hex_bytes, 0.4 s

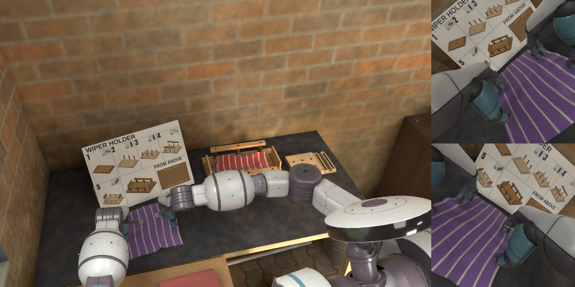R -199 1234 1023, 0 100 0, -47 0 88, 63, tips 21 16 153, 30 100 154, 6 99 154. L -367 1234 958, -1 100 1, 19 1 -98, 63, tips 21 -16 153, 30 -100 154, 6 -100 155. Base. Camera 1261, -1 63 77, 100 1 0

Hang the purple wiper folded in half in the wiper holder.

7FE7FF8178008008007878008008008008008008008008008067FD8148018007F3775800800800800800800800800800800800800
